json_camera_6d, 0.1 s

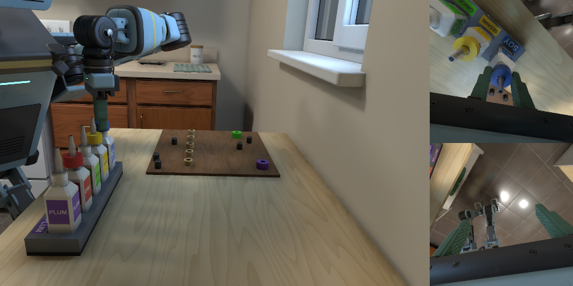R -544 -60 459, -4 95 32, -60 23 -76, 110. L -273 -48 805, -4 95 31, -48 -29 83, 33. Base. Camera 1153, 4 -95 -32
{"right": {"position": [-0.544, -0.060, 0.459], "rotation": [0.798, 0.223, -0.560, -0.601, 0.234, -0.764], "gripper": 0.110}, "left": {"position": [-0.273, -0.048, 0.805], "rotation": [-0.874, 0.113, -0.472, -0.483, -0.292, 0.825], "gripper": 0.033}, "base": [0.000, 0.000, 0.000]}

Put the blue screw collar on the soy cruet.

{"right": {"position": [-0.544, -0.060, 0.459], "rotation": [0.798, 0.224, -0.560, -0.601, 0.234, -0.764], "gripper": 0.110}, "left": {"position": [-0.273, -0.045, 0.806], "rotation": [-0.995, -0.019, -0.097, -0.086, -0.316, 0.945], "gripper": 0.019}, "base": [0.000, 0.000, 0.000]}
